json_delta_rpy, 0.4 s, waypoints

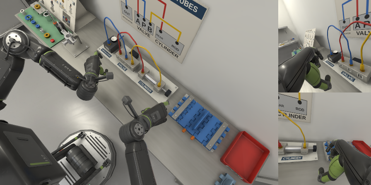R 553 -219 141, 32 30 -90, 87 -46 16, 36, tips 15 12 111, 15 82 113, 7 44 74, -10 41 66, -21 39 60. L 550 110 143, 56 15 -81, -36 -84 -40, 36, tips 15 -12 111, 15 -82 113, 6 -44 74, -10 -40 66, -22 -39 59. Base. Camera 363 -298 789, 28 25 -93, 69 -73 1

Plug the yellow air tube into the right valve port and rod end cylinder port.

{"done": true}
